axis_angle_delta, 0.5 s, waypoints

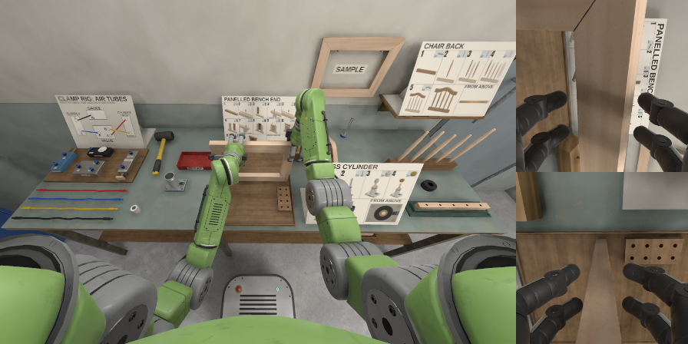R 615 -152 214, 0 7 -100, -100 -1 0, 40, tips 19 -28 147, 18 28 147, -18 28 147, -18 -28 147. L 614 79 260, 87 -7 -49, 49 -1 87, 66, tips 19 41 147, 18 -41 146, -18 -41 146, -18 41 146. Base. Head 0 54. Camera 107 0 784, 58 0 -81, 0 -100 0

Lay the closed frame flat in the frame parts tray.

right position: 0.0 0.0 0.0; gripper: 4.0; thumb: 0.0 0.0 0.0; index: 0.0 0.0 0.0; middle: 0.0 0.0 0.0; ring: 0.0 0.0 0.0
left position: -0.6 -5.3 0.0; rotation: 0.00 -1.00 -0.04 29.0; thumb: 0.0 0.0 0.0; index: 0.0 0.0 0.0; middle: 0.0 0.0 0.0; ring: 0.0 0.0 0.0
base: 0.0 0.0 0.0
head: 0.1 0.0
